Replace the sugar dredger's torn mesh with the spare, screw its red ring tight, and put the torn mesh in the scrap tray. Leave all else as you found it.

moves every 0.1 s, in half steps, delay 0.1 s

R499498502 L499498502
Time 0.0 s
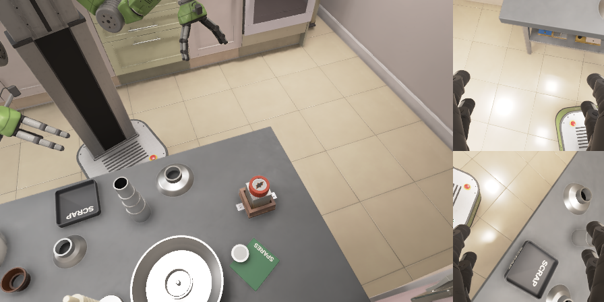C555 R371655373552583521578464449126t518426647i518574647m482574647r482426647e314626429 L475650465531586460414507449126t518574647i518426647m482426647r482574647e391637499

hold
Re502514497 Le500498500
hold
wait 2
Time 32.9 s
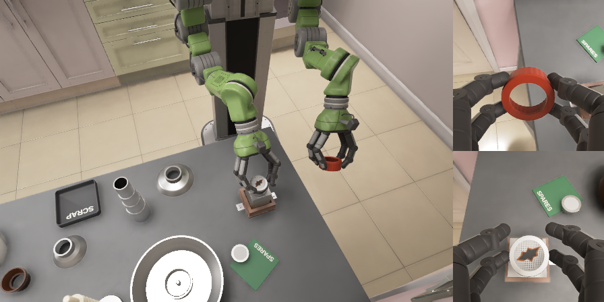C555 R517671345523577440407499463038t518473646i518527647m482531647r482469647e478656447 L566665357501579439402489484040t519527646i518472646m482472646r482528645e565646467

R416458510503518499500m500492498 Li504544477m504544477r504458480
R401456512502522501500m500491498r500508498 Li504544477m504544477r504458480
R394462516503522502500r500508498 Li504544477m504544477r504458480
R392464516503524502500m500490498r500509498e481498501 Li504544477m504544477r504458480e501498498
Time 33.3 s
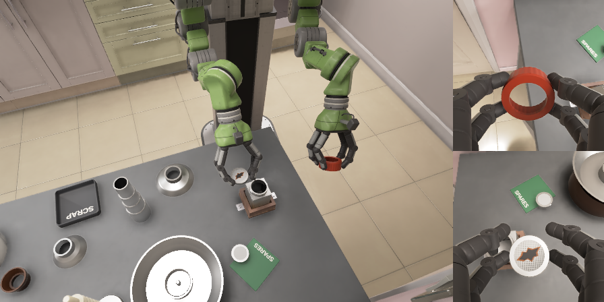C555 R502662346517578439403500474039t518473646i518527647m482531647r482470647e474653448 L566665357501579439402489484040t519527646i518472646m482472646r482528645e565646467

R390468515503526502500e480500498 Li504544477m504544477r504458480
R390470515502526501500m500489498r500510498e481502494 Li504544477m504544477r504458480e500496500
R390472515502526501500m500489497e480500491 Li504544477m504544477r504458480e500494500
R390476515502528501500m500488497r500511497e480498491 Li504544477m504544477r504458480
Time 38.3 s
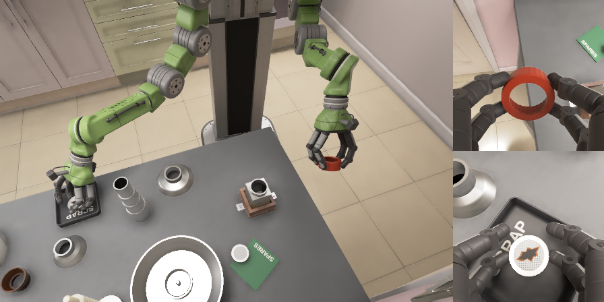C555 R375699342463577448419500558042t518471646i518529647m482530647r482470647e443660437 L566665357501579439402489484040t519527646i518472646m482472646r482528645e565644468

Ri500507500m500486495r500514495 Li504544477m504544477r504458480
Rt500497500m500487496r500512496 Li504544477m504544477r504458480
Rm500488496r500511496 Li504544477m504544477r504458480
Rm500490497r500510497 Li504544477m504544477r504458480
Rm500491498r500509498 Li504544477m504544477r504458480
Rm500492499r500508498 Li504544477m504544477r504458480
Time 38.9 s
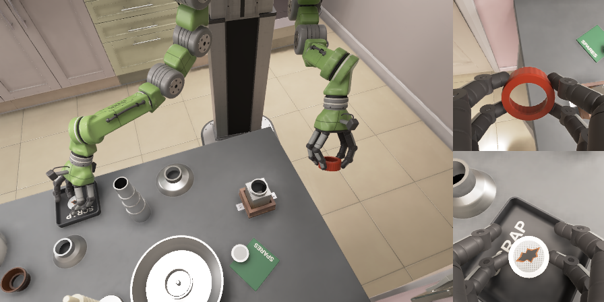C555 R375699342463577448419500558058t518462646i518537647m482530645r482470645e443660437 L566665357501579439402489484040t519527646i518472645m482472645r482528645e565644468

Rm500494499r500506499 Li504544477m504544477r504458480
Rm500495499r500505499 Li504544477m504544477r504458480
Rm500496500r500503500 Li504544477m504544477r504458480
Rm500497500r500502500 Li504544477m504544477r504458480
Rm500498500r500501500 Li504544477m504544477r504458480
Rm500499500r500500501 Li504544477m504544477r504458480
R501492503m500501500r500499500 Li504544477m504544477r504458480
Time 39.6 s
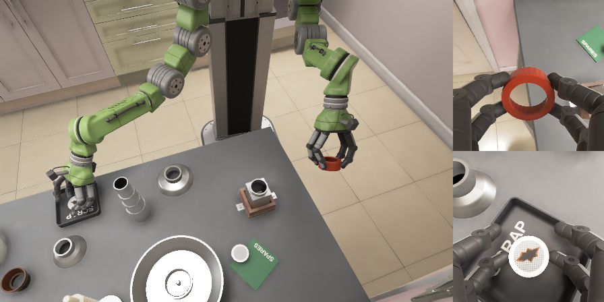C555 R375699342463577448419500558058t518462646i518537647m482531646r482469646e443660437 L566665357501579439402489484040t519527646i518472645m482472645r482528645e565644468

R501488503m500502501r500499500 Li504544477m504544477r504458480
R501478503m500503501r500498500 Li504544477m504544477r504458480
R502470501m500504501r500496501 Li504544477m504544477r504458480
R504460493m500504500r500496501 Li504544477m504544477r504458480
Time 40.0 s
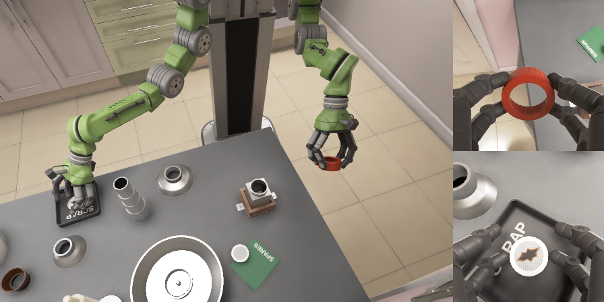C555 R375697342463577448419500558058t518462646i518537647m482533646r482467646e443660437 L566665357501579439402489484040t519527646i518472645m482472645r482528645e565644468

R510452483503498499500r500497500 Li504544477m504544477r504458480
R520442461504496498500m500502500r500498500 Li504544477m504544477r504458480
R533436443506496497500 Li504544477m504544477r504458480
R547436430506494497500 Li504544477m504544477r504458480
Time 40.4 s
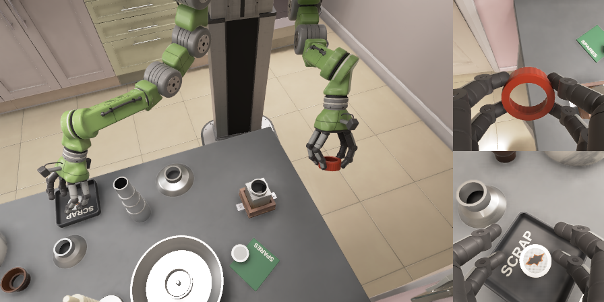C555 R377688338464578449418500557058t518462646i518537647m482537647r482463647e442655433 L566665357501579439402489484040t519527646i518472645m482472645r482528645e565644468

R561440426507494495500 Li504544477m504544477r504458480
R572444431507494495500 Li504544477m504544477r504458480
R581446435506494497500 Li504544477m504544477r504458480
R587452441505494499500 Li504544477m504544477r504458480
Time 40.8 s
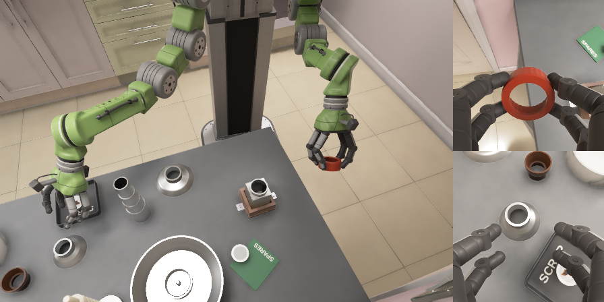C555 R388676323468582452416500554059t518462646i518537647m482537647r482463647e442644420 L566665357501579439402489484040t519527646i518472645m482472645r482528645e565644468

R594456445505496499500 Li504544477m504544477r504458480
R597460452505496499500 Li504544477m504544477r504458480
R601464456504496500500 Li504544477m504544477r504458480
R604470463504496500500 Li504544477m504544477r505458480
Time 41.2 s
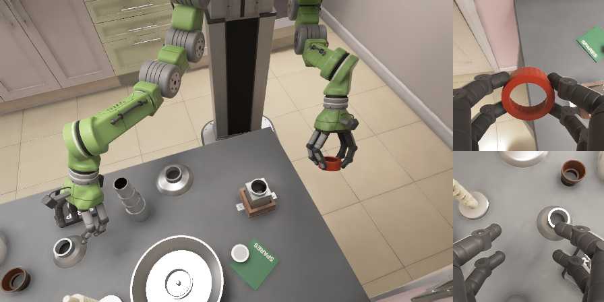C555 R407668311471584454414498551059t518462646i518537647m482537647r482463647e448635411 L566665357501579439402489484040t519527646i518472645m482472645r482528645e565644468

R607474469503496502500e547482469 Li504544477m504544477r505458480e499498497
R610478473501496503500 Li504544477m504544477r505458480
R612482477499496502500 Li504544477m504544477r505458480
R612484481499496502500 Li504544477m504544477r505458480
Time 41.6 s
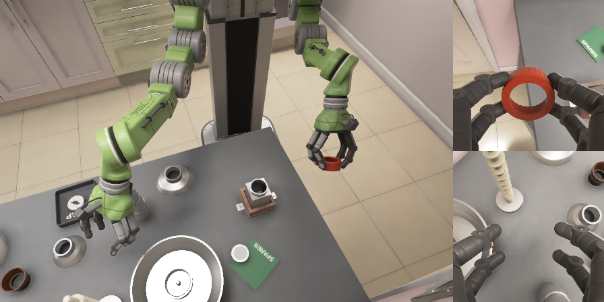C555 R429663303471585456413496549059t518462646i518537647m482537647r482463647e458631405 L566665357501579439402489484040t519527646i518472645m482472645r482528645e565644468

R615490485499496502500 Li504544477m504544477r505458480
R614494489496494502500 Li504544477m504544477r505458480
R614498494495494504500 Li504544477m504544477r505458480
R616504499494494503500 Li504544477m504544477r505458480
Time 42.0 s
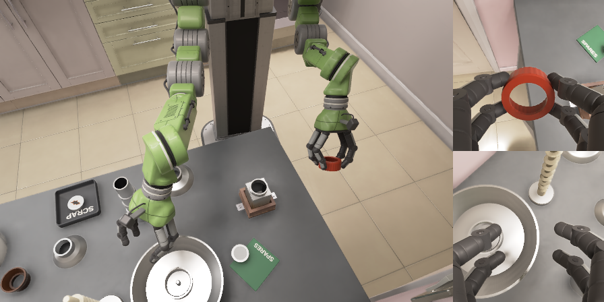C555 R452661299471584454412495546059t518462646i518537647m482537647r482463647e469629403 L566665357501579439402489484040t519527646i518472645m482472645r482528645e565644468

R616508502494494503500 Li504544477m504544477r505458480
R614514505493494500500 Li504544477m504544477r505458480
R611518508491494500500 Li504544477m504544477r505458480
R608528513490492501500 Li504544477m504544477r505458480
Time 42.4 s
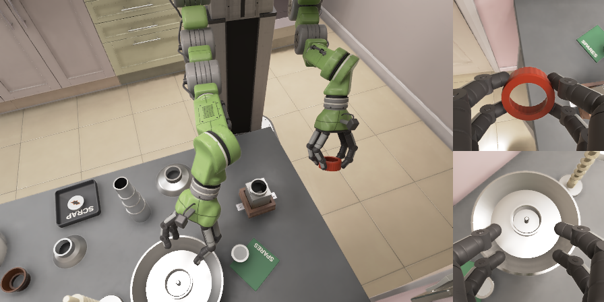C555 R476662299471581449410495543059t518462646i518537647m482537647r482463647e480631405 L566665357501579439402489484040t519527646i518472645m482472645r482528645e565644468

R605538518490492501500 Li504544477m504544477r505458480
R597552523490492501500 Li504544477m504544477r505458480
R584564527489494499500 Li504544477m504544477r505458480
R563570527489494499500 Li504544477m504544477r505458480
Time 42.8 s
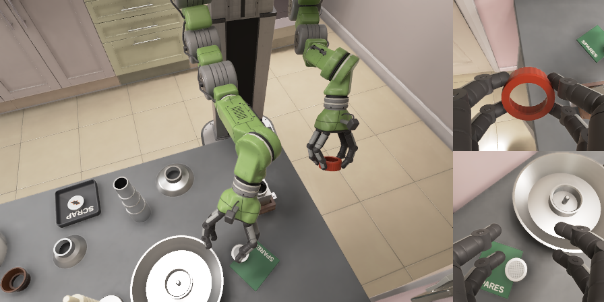C555 R497670302473577442408496539059t518462646i518537647m482537647r482463647e490637410 L566665357501579439402489484040t519527646i518472645m482472645r482528645e565644468

R542572527491496500500 Li504544477m504544477r505458480
R520558521494498499500 Li504544477m505544477r505458480
R506538513 Li505544477m505544477r505458480
R501516505498500499500 Li505544477m505544477r505458480
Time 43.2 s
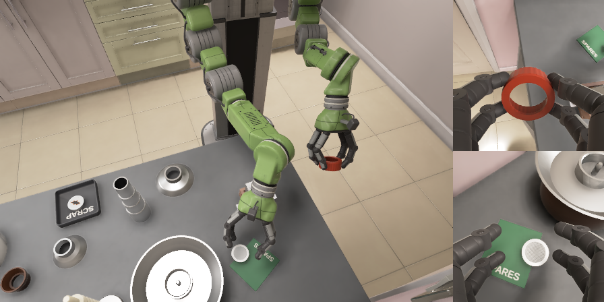C555 R507684306475573437407499536059t518462646i518537647m482537647r482463647e492646416 L566665357501579439402489484040t519527646i518472645m482472645r482528645e565644468

Li505544477m505544477r505458480
Li505544477m505544477r505458480
Li505544477m505544477r505458480
Li505544477m505544477r505458480
Li505544477m505544477r505458480
R498498503 Li505544477m505544477r505458480
R496500502 Li505544477m505544477r505458480
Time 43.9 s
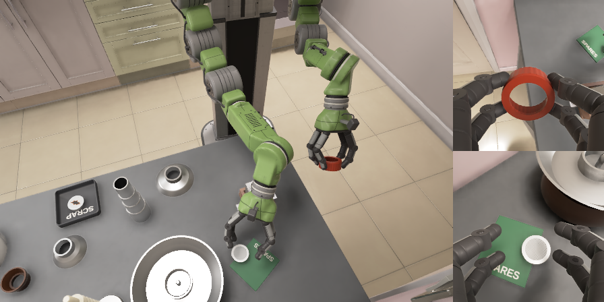C555 R508686307475573437407500536059t518462646i518537647m482537647r482463647e492647417 L566665357501579439402489484040t519527646i518472645m482472645r482528645e565644468

Li505544477m505544477r505458480
Li505544477m505544477r505458480
Li505544477m505544477r505458480
Li505544477m505544477r505458480
R497502501 Li505544477m505544477r505458480
R492512498 Li505544477m505544477r505458480
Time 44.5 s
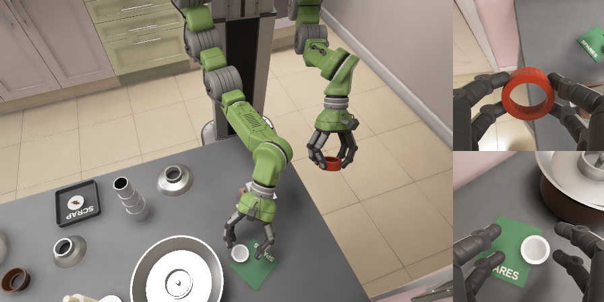C555 R507687307475573437407500536059t518462646i518537647m482537647r482463647e492647417 L566665357501579439402489484040t519527646i518472645m482472645r482528645e565644468

R485524494498500499500 Li505544477m505544477r505458480
R481534489 Li505544477m505544477r505458480
R481540489 Li505544477m505544477r505458480
R486538492 Li505544477m505544477r505458480
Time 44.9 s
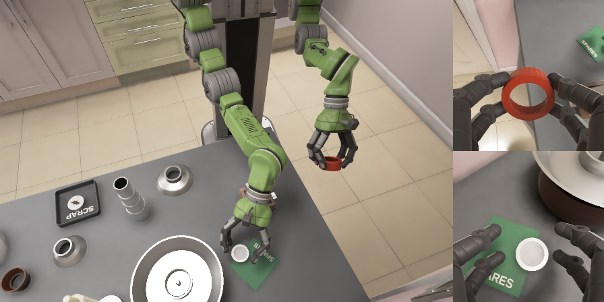C555 R504692305475573436407500537059t518462646i518537647m482537647r482463647e491649417 L566665357501579439402489484040t519527646i518472645m482472645r482528645e565644468

R492532498 Li505544477m505544477r505458480
R497518501 Li505544477m505544477r505458480
R499510502 Li505544477m505544477r505458480
R499502502 Li505544477m505544477r505458480
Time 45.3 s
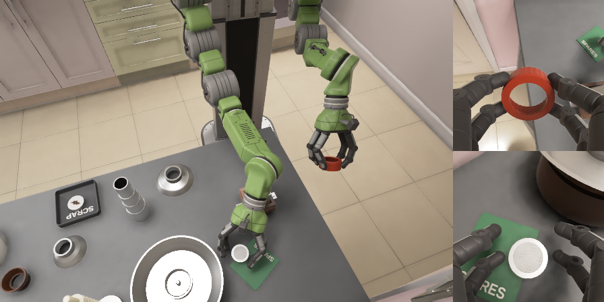C555 R503698304475573436407500536059t518462646i518537647m482537647r482463647e490650416 L566665357501579439402489484040t519527646i518472645m482472645r482528645e565644468

R499500502 Li505544477m505544477r505458480
Li505544477m505544477r505458480
Li505544477m505544477r505458480
Rt500505500i500495500m500495500r500505500 Li505544477m505544477r505458480
Rt500510500i500490500r500510500 Li505544477m505544477r505458480
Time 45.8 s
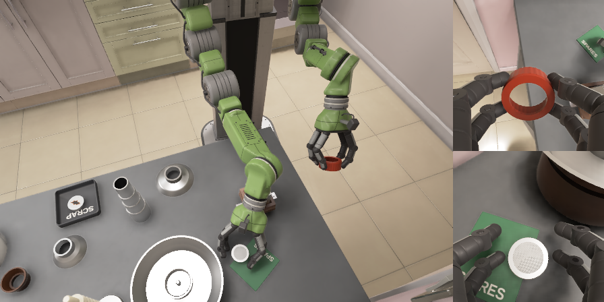C555 R503699304475573436407500536058t518463646i518537647m482537647r482463647e490650416 L566665357501579439402489484040t519527646i518472645m482472645r482528645e565644468

Rt500505500i500495500m500495500r500505500 Li505544477m505544477r505458480
Rt500505500i500495500m500495500r500505500 Li505544477m505544477r505458480
Rt500501500i500499500m500499500r500502500 Li505544477m505544477r505458480
Rt500507499i500490498m500490498r500511498 Li505544477m505544477r505458480
Rt500514496i500479494m500478494r500523493 Li505544477m505544477r505458480
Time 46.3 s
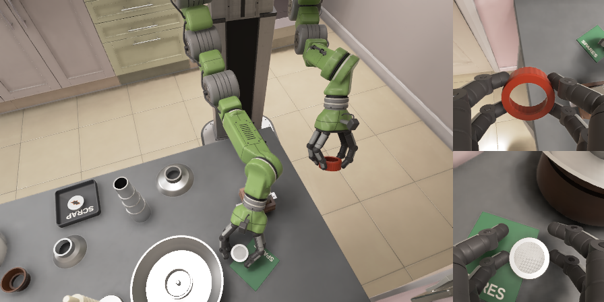C555 R503699304475573436407500536042t518471646i518529647m482532647r482469647e490650416 L566665357501579439402489484040t519527646i518472645m482472645r482528645e565644468

Rt500520493i500471489m500469489r500531488 Li505544477m505544477r505458480
R499496502t500496501i500507502m500495500r500502500 Li505544477m505544477r505458480
R499494502t500488504m500495500 Li505544477m505544477r505458480
R499492502m500494500 Li505544477m505544477r505458480
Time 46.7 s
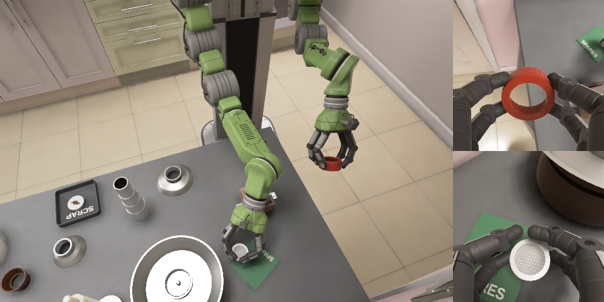C555 R503699304475573436407500536007t518485642i518509641m482531646r482471646e490650416 L566665357501579439402489484040t519527646i518472645m482472645r482528645e565644468

R499488502m500493500r500504500 Li505544477m505544477r505458480
R502482504m500492499r500506499 Li505544477m505544477r505458480
R508472507500496500500m500492499r500507499 Li505544477m505544477r505458480
R519462515501490498500m500492499r500508499 Li505544477m505544477r505458480
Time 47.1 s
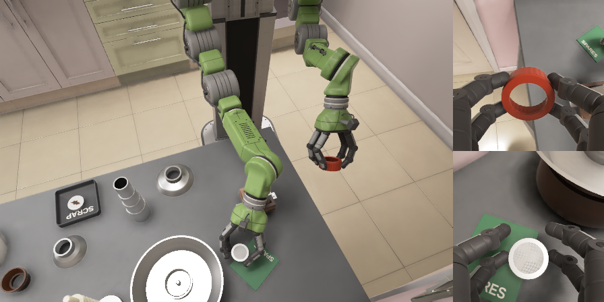C555 R503697304475573436407500536038t518473647i518527647m482530647r482469647e490650416 L566665357501579439402489484040t519527646i518472645m482472645r482528645e565644468

R534448529503480499500m500491498 Li505544477m505544477r505458480
R544438544503470499500r500509498 Li505544477m505544477r505458480
R546432552503464499500m500490498r500510498 Li505544477m505544477r505458480
R539434557503462499500m500490498r500511498 Li505544477m505544477r505458480
